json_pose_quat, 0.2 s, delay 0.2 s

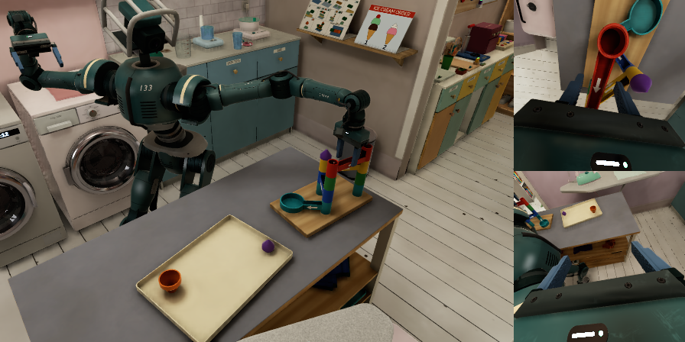R 266 -245 473, 41 73 -55, 89 -46 5, 110. L 24 783 226, 1 0 -100, -50 -86 0, 56. Base. Camera 1092 899 889, -76 -32 -57, -39 92 1
{"right": {"position": [0.266, -0.245, 0.473], "rotation": [0.227, -0.747, -0.467, -0.414], "gripper": 0.110}, "left": {"position": [0.024, 0.783, 0.226], "rotation": [0.001, -0.966, 0.260, -0.002], "gripper": 0.056}, "base": [0.000, 0.000, 0.000]}

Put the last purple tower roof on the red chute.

{"right": {"position": [0.266, -0.246, 0.474]}, "left": {"position": [0.085, 0.750, 0.273], "rotation": [-0.014, -0.970, 0.231, -0.071], "gripper": 0.061}}
